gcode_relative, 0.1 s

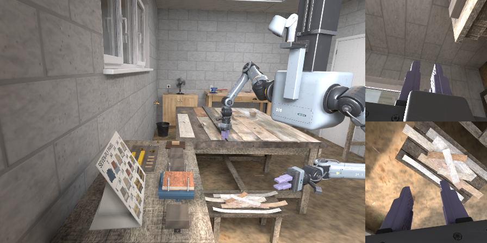R 30 -594 73, 0 0 -100, -92 -38 1, 42. L 326 173 139, 100 -1 -1, -1 -1 -100, 20. Base. Camera 1049 732 597, -42 -87 -24, -90 43 3

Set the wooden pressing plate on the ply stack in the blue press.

M100 (base) -10.8 -25.8 3.5
